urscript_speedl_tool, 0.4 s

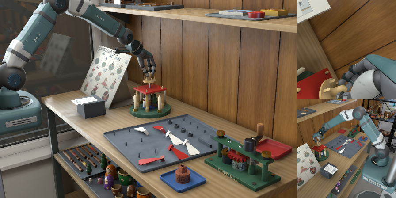R -11 438 1745, 20 98 -7, 64 -8 77, 10, tips 14 33 124, 24 58 125, 6 59 125. Base. Camera 637, -1 31 95, 100 3 0

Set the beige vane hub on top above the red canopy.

speedl(in_tool([-0.003, -0.001, 0.000, 0.06, 0.29, 0.41]), a=5)
rq_move(255)
set_thumb([0.002, -0.009, 0.002])
set_index([-0.001, 0.005, 0.001])
set_middle([0.001, 0.005, 0.003])
set_base([0.000, 0.000, 0.000])
